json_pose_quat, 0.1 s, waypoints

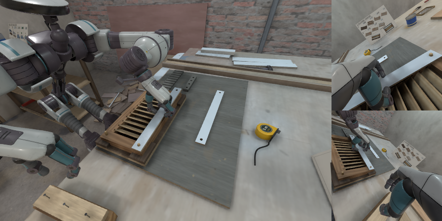R 655 -438 184, 0 0 -100, 86 51 0, 53, tips 21 21 153, 30 94 155, 6 95 155. L 738 -56 72, -4 -2 -100, -100 1 4, 17, tips 25 -34 133, 25 -89 134, 8 -55 78. Base. Camera 1013 -480 525, -38 66 -65, 89 44 -8
{"right": {"position": [0.655, -0.438, 0.184], "rotation": [0.002, 0.493, 0.870, 0.000], "gripper": 0.053, "thumb": [0.021, 0.021, 0.153], "index": [0.030, 0.094, 0.155], "middle": [0.006, 0.095, 0.155]}, "left": {"position": [0.738, -0.056, 0.072], "rotation": [0.020, 0.705, -0.709, -0.006], "gripper": 0.017, "thumb": [0.025, -0.034, 0.133], "index": [0.025, -0.089, 0.134], "middle": [0.008, -0.055, 0.078]}, "base": [0.000, 0.000, 0.000]}

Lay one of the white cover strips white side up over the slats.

{"right": {"position": [0.656, -0.438, 0.184], "rotation": [0.003, 0.489, 0.872, 0.001]}, "left": {"position": [0.737, -0.055, 0.069], "rotation": [0.021, 0.704, -0.709, -0.005], "gripper": 0.003, "thumb": [0.027, -0.054, 0.125], "index": [0.028, -0.069, 0.127]}, "base": [-0.001, 0.000, 0.000]}
